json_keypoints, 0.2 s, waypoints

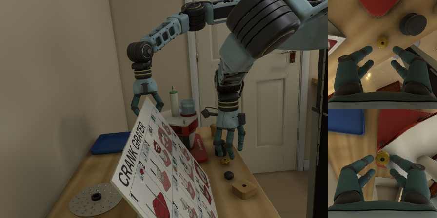R 557 -46 156, -1 0 -100, -99 -12 1, 36, tips 19 -26 131, 19 26 131, -19 25 131, -19 -26 131. L 305 86 55, -1 1 -100, -63 -78 0, 42, tips 18 29 131, 19 -29 131, -19 -29 131, -19 29 131. Base. Camera 485 810 414, 2 -96 -27, -99 1 -10
{"right": {"points": [557.5, -46.4, 275.7, 584.2, -42.7, 155.5, 529.0, -49.6, 155.9], "thumb": [18.6, -25.7, 131.2], "index": [18.6, 26.1, 131.3], "middle": [-18.6, 25.4, 131.0], "ring": [-18.6, -25.5, 130.9]}, "left": {"points": [305.5, 85.5, 175.3, 285.0, 62.0, 55.4, 324.2, 110.3, 55.3], "thumb": [18.2, 29.4, 131.0], "index": [18.6, -29.0, 131.1], "middle": [-18.6, -28.8, 130.6], "ring": [-18.6, 28.7, 130.7]}, "base": [0.0, 0.0, 0.000]}

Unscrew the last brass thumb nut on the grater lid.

{"right": {"points": [568.9, -49.1, 275.9, 591.9, -62.9, 155.7, 544.6, -34.1, 156.2], "thumb": [18.6, -26.0, 131.2], "index": [18.6, 26.2, 131.2], "middle": [-18.6, 25.2, 131.2], "ring": [-18.6, -25.6, 130.8]}, "left": {"points": [305.3, 85.5, 175.3, 284.8, 62.0, 55.3, 324.1, 110.3, 55.3], "thumb": [18.2, 29.3, 131.0], "index": [18.6, -28.8, 131.2], "middle": [-18.6, -28.9, 130.6], "ring": [-18.6, 28.3, 130.8]}, "base": [0.0, 0.1, 0.000]}
